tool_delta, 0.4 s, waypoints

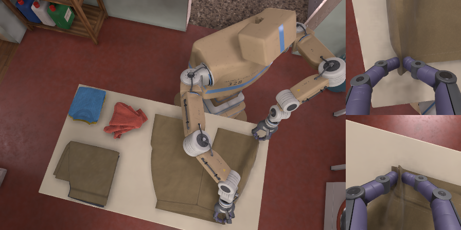R 242 1223 -179, 2 79 -61, -100 0 -2, 2, tips 0 -14 145, 0 4 145. L 455 1218 223, -12 94 -32, -94 0 33, 0, tips 0 6 144, 0 -11 146. Base. Camera 1263, 0 96 27, 100 0 0

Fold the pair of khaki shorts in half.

R502501498500500500498t500527485i500463472 L501500496500500500499t500474483i500540472 B500500500
